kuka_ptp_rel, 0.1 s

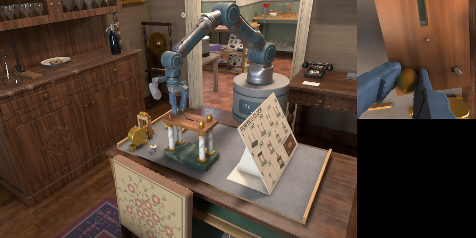R joints 16 46 74 1 60 101, 673 -177 236, 0 1 -100, 90 -45 -1, 24. Torso joints 299. Base. Camera 1615 543 796, -71 -54 -45, -58 82 -6

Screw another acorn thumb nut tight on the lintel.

PTP_REL {A1 0.16, A2 -0.34, A3 0.65, A4 -0.04, A5 -0.42, A6 11.76}
GRIP(12.6)
